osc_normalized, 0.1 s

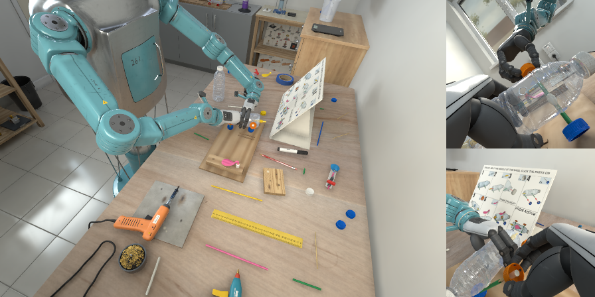R 480 53 874, -14 60 -78, 94 34 9, 24, tips 15 28 124, 24 67 125, 6 66 125. L 517 126 806, -1 -63 -77, -19 76 -62, 28, tips 21 -22 124, 22 -69 125, 4 -62 123. Base. Camera 666 -668 1471, -19 67 -72, 94 34 7

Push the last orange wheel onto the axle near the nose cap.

[0.000, 0.000, 0.000, 0.000, 0.000, 0.000, 0.82, 0.000, 0.000, 0.000, 0.000, 0.000, 0.000, 0.000, 0.000, 0.000, 0.000, 0.000, 0.000, 0.000, 0.000, 0.000, 0.73, 0.000, 0.000, 0.000, 0.000, 0.000, 0.000, 0.000, 0.000, 0.000, 0.000, 0.000, 0.000]
